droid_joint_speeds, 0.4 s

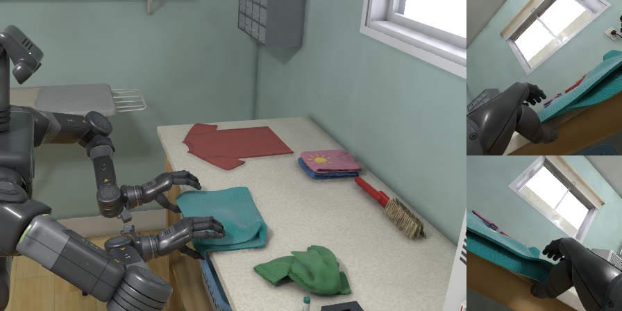R joints 72 37 -109 123 -41 -96 105, 505 -100 870, 86 0 -51, 51 0 86, 70, tips 15 4 125, 21 89 125, 4 89 125, -12 90 121, -28 89 109. L joints 71 46 -109 125 -45 -91 108, 505 146 867, 87 0 -50, -50 0 -87, 70, tips 15 -5 124, 21 -89 126, 4 -90 126, -12 -90 122, -27 -88 110. Torso joints 214. Base. Camera 195 -1266 1638, 27 87 -40, 96 -28 3

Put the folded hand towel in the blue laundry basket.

[0.09, 0.02, 0.02, 0.09, 0.12, -0.01, -0.06, 0.27, 0.000, 0.000, 0.000, 0.000, 0.000, 0.000, 0.000, 0.000, 0.000, 0.000, 0.000, 0.000, 0.000, 0.000, 0.000, 0.04, 0.02, 0.03, 0.05, 0.05, 0.01, -0.04, 0.27, 0.000, 0.000, 0.000, 0.000, 0.000, 0.000, 0.000, 0.000, 0.000, 0.000, 0.000, 0.000, 0.000, 0.000, 0.000, 0.001, 0.000, 0.000, 0.000]
